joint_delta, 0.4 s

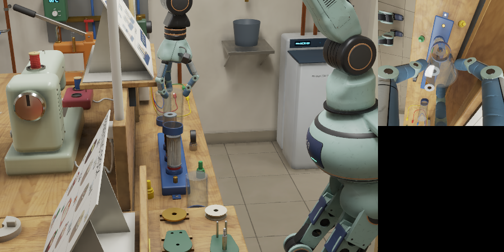R joints -12 21 90 -1 60 28, 514 108 249, 5 1 -100, 96 -26 5, 51, tips 0 -34 146, 29 17 146, -30 17 146. Torso joints 291. Base. Camera 603 1614 747, -8 -92 -37, -100 9 -2

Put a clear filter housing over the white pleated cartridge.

R500510513499477501485t500519493i477488491m522486490 B500500500
